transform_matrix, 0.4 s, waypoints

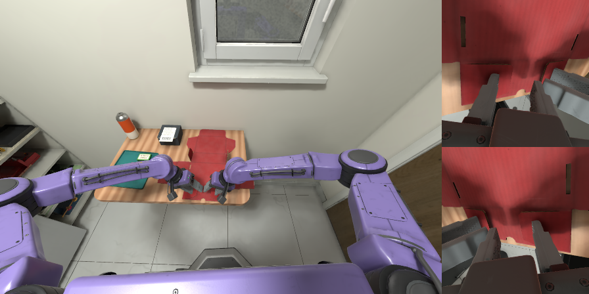R 410 28 34, 5 49 -87, -10 -86 -49, 46. L 417 100 34, -6 -49 -87, -9 -86 49, 45. Base. Camera 127 -3 675, 64 -3 -77, -4 -100 0
right matrix: 0.994 -0.098 0.049 0.410 -0.110 -0.864 0.491 0.028 -0.006 -0.493 -0.870 0.034; gripper: 0.046
left matrix: 0.994 -0.092 -0.057 0.417 -0.109 -0.864 -0.491 0.100 -0.004 0.494 -0.869 0.034; gripper: 0.045
base: 0.000 0.000 0.000

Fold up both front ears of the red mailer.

right matrix: 0.995 -0.096 0.036 0.407 -0.102 -0.912 0.398 -0.044 -0.005 -0.400 -0.917 0.083; gripper: 0.045
left matrix: 0.994 -0.099 -0.045 0.428 -0.108 -0.911 -0.397 0.171 -0.002 0.400 -0.917 0.082
